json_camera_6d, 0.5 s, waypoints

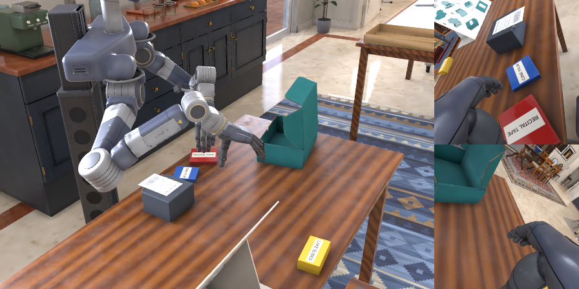R 70 41 1337, 12 86 50, 95 -25 20, 96, tips 15 -12 123, 21 106 124, 4 106 125, -12 107 122, -28 104 102. L -55 -13 1628, 2 88 48, 3 -48 88, 96, tips 15 21 118, 21 -115 119, 4 -116 120, -12 -116 116, -28 -113 96. Base. Camera 1596, -3 -88 -48
{"right": {"position": [0.070, 0.041, 1.337], "rotation": [-0.295, -0.449, 0.843, 0.948, -0.251, 0.198], "gripper": 0.096, "thumb": [0.015, -0.012, 0.123], "index": [0.021, 0.106, 0.124], "middle": [0.004, 0.106, 0.125], "ring": [-0.012, 0.107, 0.122], "little": [-0.028, 0.104, 0.102]}, "left": {"position": [-0.055, -0.013, 1.628], "rotation": [-0.999, 0.007, 0.036, 0.028, -0.480, 0.877], "gripper": 0.096, "thumb": [0.015, 0.021, 0.118], "index": [0.021, -0.115, 0.119], "middle": [0.004, -0.116, 0.120], "ring": [-0.012, -0.116, 0.116], "little": [-0.028, -0.113, 0.096]}, "base": [0.000, 0.000, 0.000]}

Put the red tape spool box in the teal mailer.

{"right": {"position": [0.070, 0.041, 1.337], "rotation": [-0.295, -0.449, 0.843, 0.948, -0.251, 0.198], "gripper": 0.096, "thumb": [0.015, -0.013, 0.123], "index": [0.021, 0.107, 0.124], "middle": [0.004, 0.106, 0.126], "ring": [-0.012, 0.106, 0.122], "little": [-0.028, 0.104, 0.102]}, "left": {"position": [-0.054, 0.041, 1.659], "rotation": [-0.999, 0.001, 0.048, 0.042, -0.481, 0.876], "gripper": 0.096, "thumb": [0.015, 0.021, 0.118], "index": [0.021, -0.115, 0.118], "middle": [0.004, -0.116, 0.120], "ring": [-0.012, -0.116, 0.116], "little": [-0.028, -0.113, 0.096]}, "base": [0.000, 0.000, 0.000]}
